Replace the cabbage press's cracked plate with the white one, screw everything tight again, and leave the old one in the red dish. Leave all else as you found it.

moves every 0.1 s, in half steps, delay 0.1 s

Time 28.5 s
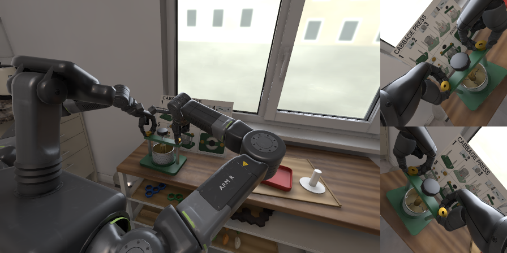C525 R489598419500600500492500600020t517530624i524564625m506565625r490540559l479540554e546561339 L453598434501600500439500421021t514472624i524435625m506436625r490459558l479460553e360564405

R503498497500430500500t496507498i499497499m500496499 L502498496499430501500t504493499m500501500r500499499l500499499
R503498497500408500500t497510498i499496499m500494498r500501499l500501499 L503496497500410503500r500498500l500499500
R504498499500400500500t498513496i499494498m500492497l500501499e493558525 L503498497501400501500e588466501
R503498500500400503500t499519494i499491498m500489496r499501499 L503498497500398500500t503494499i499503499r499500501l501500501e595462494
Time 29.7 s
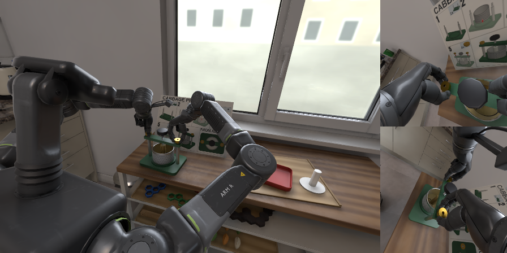C525 R489598419500600500414500550021t516529624i524564625m506566625r490543556l478541551e545574344 L453598434500600501530501405022t515473624i524435625m506435625r490458559l478460553e381553405

R500498500499564499500t500499500i500502500m500501500 L500498497499564501500t500501500i500498500m500498500
R501498499499590499500t500499500i500502500m500502500 L500498497499590501500t500502500i500498500m500497500e421522502
R500496497500602500500t500498500i500502500m500502500 L497498497499602499500t500503500i500497500m500498500
R499496496501606501500t500496500i499504500m500504500r500499502l500499501 L497496497499604499500t500505500i500495500m500495500r500501502l500500501
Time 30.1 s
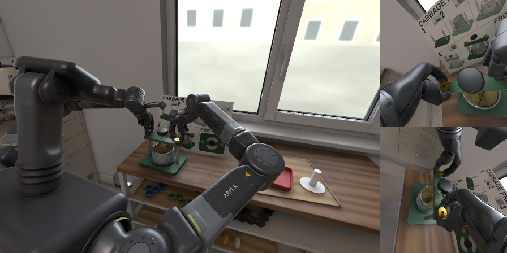C525 R490598419501600499440501580026t515527624i525567625m507568626r490543556l478541551e548570340 L454598434499600500491500400027t514475624i524433625m506433625r490458559l478460553e372555405

R497498497501606501500t500496500i499505500r500498506l501497503 L496498498500606500500t500503500r500501504l500500502e434544499
R497498500500606500500t500497500i499503500r500498506l501498505 L499498499500606500500t501501500r500501505
R497498500500606500500t500498500i500501500r500499502 L500498500499606499500r500500504l500500502
R499498499500604500500r500500504l500500502 L500498500499604499500r500500502
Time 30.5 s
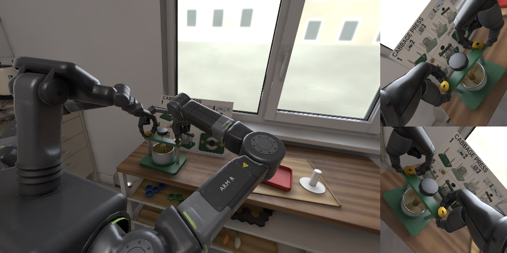C525 R490598419500600500509500600034t515523624i524572625m507572626r490541561l479539554e545561341 L453598434499600500426499432035t514479624i524428625m506428625r490460563l478460555e359563405

R499498499499606499500r500500504l500500502e426466552 L499498499499604499500r500500502l500500502e521556516
R499498499499610499500r500500504e411462554 L500498497499610499500
R497496497499594499500l500500502e418462540 L500500497499594499500l500500502
R499496496499554499500 L501498499500554497500
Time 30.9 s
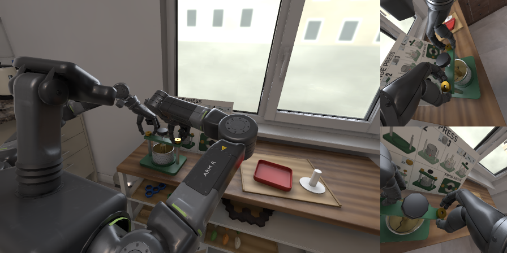C525 R489598420500600500574500567035t515522624i524572625m507572626r490540565l478539557e531554350 L453598434499600500400499500035t515478624i524428625m506428625r490460566l478460557e362573408

Rl501500502 L502496496l501501502
hold
hold
hold
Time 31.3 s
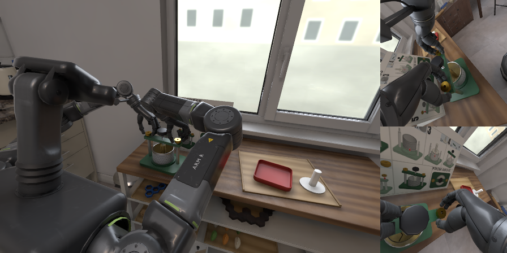C525 R489598419500600500588500548035t515522624i524572625m507572626r490540566l479539559e525551353 L453598434501600500403501524035t515478624i524428625m506428625r490460566l479461559e366575409

hold
L500498500
R500500497
hold
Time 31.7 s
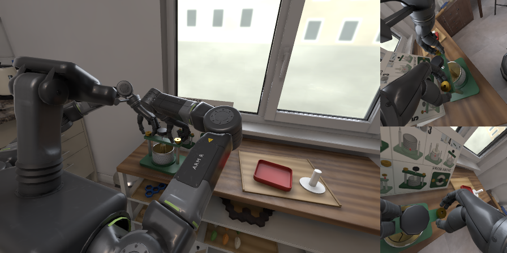C525 R489598419500600500588500548035t515522624i524572625m507572626r490540566l479539559e525551353 L453598434500600500403501523035t515478624i524428625m506428625r490460566l479461560e366575409

hold
hold
R500496497500498500500t500502500i500497500m500497500 L500498497501498501500t500498500i500502500m500503500
R500496497500496500500t500505500i500495500m500494500 L500498497501496501500t500495500i500505500m500505500
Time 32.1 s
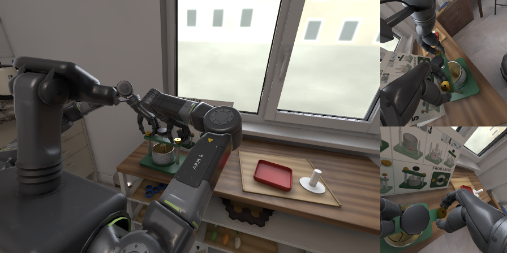C525 R489598419500600500588500548035t515522624i524572625m507572626r490540566l479539559e525551353 L453598434500600500403500523035t515478624i524428625m506428625r490460566l479461560e366575409

R501496499501494501500i500495500 L500498497500494500500t500495500i500505500m500505500
R501498499501488501500t500504500i500495500m500495500 L500498497500488500500t500495500i500505500m500505500
R500498497500456500500t500503499i500498499m500497499e535500476 L500498497500454500500t500495499i500503499m500503499
R500498497500418500500t501516496i499492498m499492497r500500498l500501498 L500496497500418500500t502480494i499510497m500509496r500500498l500500498
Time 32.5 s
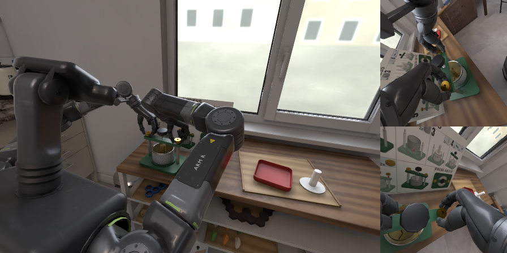C525 R489598420500600500584500554025t515526624i524566626m507566626r490540566l479539559e526551352 L453598434500600500401500516025t515474625i524433626m506434626r490460566l479461560e365575408

R500498497500398500500t502526491i498487496m499488495r500500497l500500497 L500496497500400500500t503471489i498514496m500513494r500500497
R500498497501398501500t502527490i498486496m499486494r500500497 L502496496500398500500i498514495m500513494r500500497l501500497
R500498497501396501500t502524492i498487496m500488495r500500497l501500498e566540456 L503496497500396500500t504471488i497515495m500514494r500500497
R501498499501394501500t501519494i498490497m501490496r500500497l501501498 L503496497501394499500t505471488i497515495r500500497l501499498
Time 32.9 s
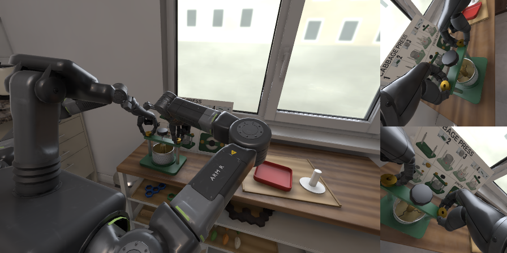C525 R489598419500600500530500595020t516530624i524565625m505565625r490540563l479539557e539555344 L453598434499600500414499449020t514470624i524435625m506435624r490460563l479461557e358569405

R501498499500392500500t501516494i498491497m501491496r500500497l501501498 L503494497501392499500t505474490i497513496m499512495r500500497l500500498
R501498499500394500500t501516495i498492498m500492497r500500497l500500498 L503494497500394500500t505478492i498511497m499510496r500500497l500500498
R500498497500396500500t501516495l500500498 L501496499500396500500t505480493i498509497m500509497r500500497l500500498e581454502
R500498497501396501500t501517495r500501497l500500498 L501496499501394501500t505482494i498508497m501507497l500499498
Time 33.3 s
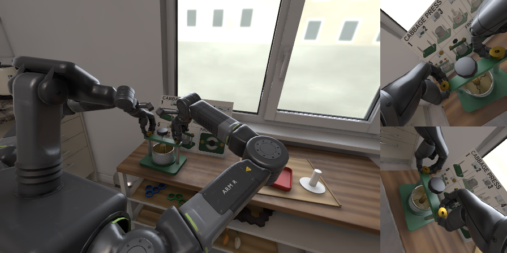C525 R489598419500600499457501590021t516529624i524565625m505565625r490540559l479540554e548565338 L453598434501600499470500404020t513471624i524435625m505436624r490460560l479460554e364562406

R499498499501398501500l500501498e476554541 L501496499500398503500t505484496i498507498m501506498r500499498l500499498e595466497
R499498499501426501500t500516495i499491497 L501494499500426503500t505485496l500499498
R499498499501464501500 L501494499501464501500t505483495e540486496
R497498497501490499500t499515495i499492497m501493497r499501499l500501499 L500496497500490500500i499507498r499499499l500499499
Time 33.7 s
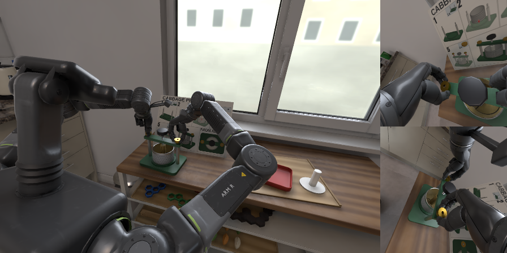C525 R489598419499600500414499551021t516529624i524565625m505564625r490541557l479541552e545574344 L453598434500600500529500404022t514472624i523435625m506435625r491459557l479459552e380554405

Rt499511497i499495499m501495498
Rt499512497r500501499 Lt506480493i499509497m500509496r499499499
R499498499500504500500t500509498i499496499m500496498 L501496499500504500500t504487497i499506499m500506498
R499498499500514500500t500502500i500499500m500499500 L501496499500514500500t501497500i500501500m500501500
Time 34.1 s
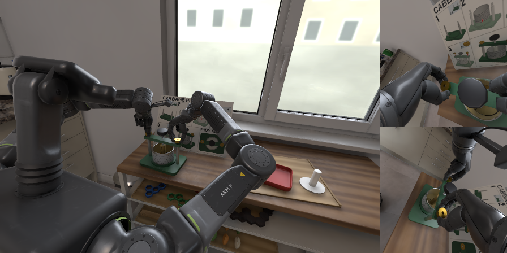C525 R489598419500600500413500550022t515528624i524565625m506565625r490542556l478542551e545575345 L453598434500600500531500405021t514471624i524435625m506435625r490458556l478458551e381554405

R500498497499532499500t501500500i500501500m500501500r500499501 L501496499499532501500t500501500i500499500m500499500r501501501
R500498497499564499500t501499500i500502500m500501500 L501496499499562501500t500501500i500498500m500498500e448510502
R500498497500590500500t501499500m500502500 L499498499499590501500t500501500i500497500m500498500
R497496497501602499500t501498500i500502500m500502500 L497496497500602500500t500502500i500497500m500497500
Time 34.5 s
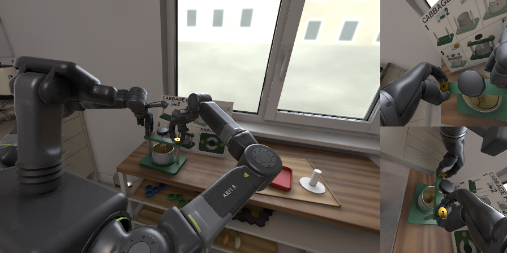C525 R490598419500600499434501575025t515526624i524567625m506567625r490541557l478542551e547573342 L454598434500600500500500400026t515474624i524433625m506433625r491459557l478458551e376555405

R497496500501604499500t500497500i500504500m500503500 L496498498499604499500t499503499i500497500m500496500e424542500
R497498500500606500500m499503499e475450512 L497498500499606499500l500501501
R499498499501604501500i500502500r500500501l500499501 L497498500499604499500t500502500i500498500r499500504l500500503
R500496497500604500500t500499500m500502500r500500503e446450536 L499498499500604500500m500499500r500501504l500501504
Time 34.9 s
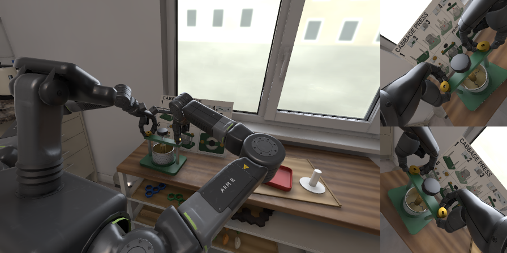C525 R489598419500600499500501600032t515524624i525571625m505570625r490541557l478542551e547564340 L453598434499600500433499426033t514477624i524430625m506429625r491459557l478459552e361562405

R500498497500604500500t500499500i499501500r500499503l501498505 L500498497499604499500t501501501i500499500r500501506
R500498500500606500500t500499500m501501500r500499506l501499504 L500498497499606499500l501502505e523556517
R499498499500612500500t500499500m501500500e413468556 L501498499499612499500r500499503
R499498499499592499500r500500504l500500502e419462539 L501500499500594497500r500500502
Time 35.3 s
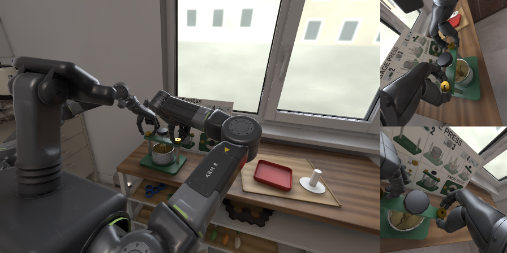C525 R489598420499600501568500574034t515523624i524571625m506572625r490540562l479540555e535555348 L453598434499600500400499491035t515478625i524429625m506428625r490460564l479460557e359571407

R499498496499552499500 L500498497500552497500l500500502e536516510
R500496494r500500502l500500502 Lr500500501l500500501
Rl500500502 L500500494501502501500
L501496499
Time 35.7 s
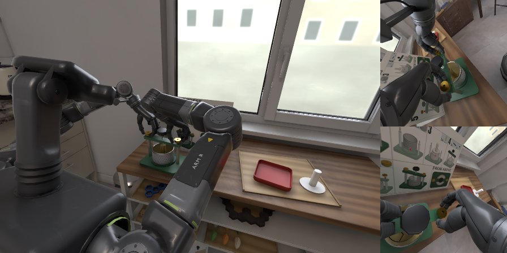C525 R489598419500600500588500548034t515522624i524572625m506572625r490540565l479540558e525551353 L453598434500600500403501523035t515478625i524429625m506428625r491460566l479461559e366576409

Rl500500501
Rt500501500i500498500m500498500l500500501 Lt500497500i500502500m500502500
R500498497500498500500t500504500i500495500m500496500 L500498497500498500500t500494500i500505500m500505500
R501498499500496500500m500496500 L501498499500496500500t500494500
R501498499500494500500t500504500i500495500m500495500 L501498499500494500500t500495500i500505500m500505500
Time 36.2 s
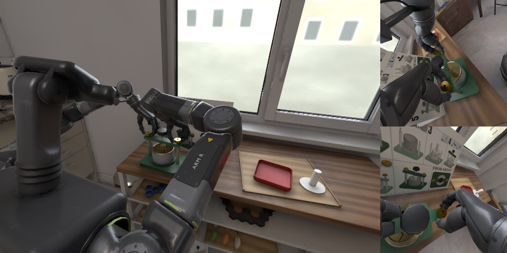C525 R489598419500600500588500548031t515524624i524569625m506570625r490540566l478539559e525551353 L453598434500600500403500523030t515476625i524431625m506430625r491460566l479461559e366576409

R500498497500490500500t500503500m500496500 L500496497500490500500t501489497i499504499m500504498l500500499
R500498497500458500500t500505499i500497499m500498499 L500496497500458500500t502475492i498511497m500510496r499500497l500500497
R500498497501422501500t502523492i498489496m500490495r500501498l501500498e561510463 L502496496501420501500t504468487i498515495m500513494e478496496
R502496496501398501500t504536484i497482493m499482492r500500497 L502496496500398500500t504472488i498514495m499512495r500500497l501499497e460468486
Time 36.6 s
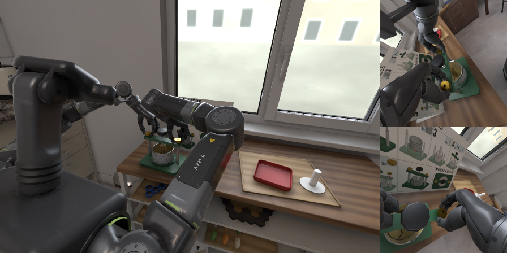C525 R489598420500600499581500559024t515527624i524565625m506566625r490540566l478539559e527551351 L453598434500600500401500511021t515471624i524434625m506435624r490460565l479461558e364575408

R504496496501394501500t505540480i497480492m499480490l501500497 L503496494501394499500t504473489i498515495r500500497l501499498
R504496496500392500500t504538481i498480492r500500497 L502496496501392499500t504475491i498513496m499510496l501499498
R503496497500394500500t502536483i498480493m500481492r500500497l500500498e554544464 L503496497500394500500t504478493i498513497m500509497r500500497l500500498
R501496499501392501500t501531487i498483495m500484494r500500497l500500498 L503496497500392500500t504480494i498511497m501508498l500500498
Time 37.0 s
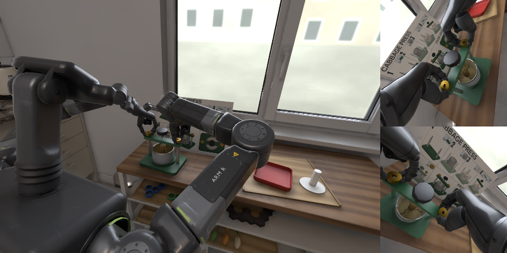C525 R489598419500600499521501598019t517531623i523564625m506565624r491540563l479540556e542557342 L453598434500600500419500442020t514470624i524434625m505436624r490460561l479460555e358568406

R501496499501394501500t500527490i498486496m499486495r500500497l500500498 L503496497500394500500t504483495i499509498m501506498r500499497l500500498
R503496500501396501500t500521493i498490497m499489496l500501498 L501496499500394500500t504486496i499507498m500504498l500499498e579458503
R503496500501396501500t499514496i499493498m499492497r499501497l500501498e493562528 L501496499500396500500t504489497i499505498m500503499r500499498l500499498
R503498500500396503500t498509498i499496499m500495499l500501498 L503496497499396501500t504491498i499504499m500502500r500499499e595456494
